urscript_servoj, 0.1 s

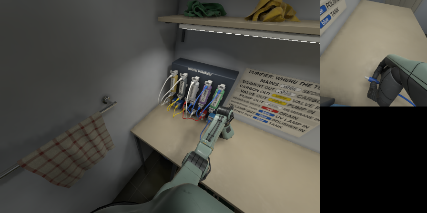R joints 94 44 65 -15 -96 108, -4 -727 49, 31 -42 -85, -87 23 -44, 2, tips 22 40 128, 25 67 130, 8 55 75, -14 52 67. Torso joints 570. Base. Head -54 43. Camera 78 -68 756, 43 -59 -68, -81 -59 0
servoj([1.6344, 0.7623, 1.1420, -0.2648, -1.6783, 1.8870])
rq_move(251)
set_thumb([0.022, 0.040, 0.128])
set_index([0.025, 0.067, 0.130])
set_middle([0.008, 0.055, 0.075])
set_ring([-0.014, 0.052, 0.067])
set_torso([0.570])
set_base([0.000, 0.000, 0.0000])
set_head([-0.9437, 0.7491])

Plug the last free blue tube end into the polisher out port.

servoj([1.6652, 0.7683, 1.2172, -0.0266, -1.7689, 1.8513])
rq_move(254)
set_thumb([0.024, 0.052, 0.123])
set_index([0.027, 0.056, 0.124])
set_base([0.000, 0.000, 0.0003])
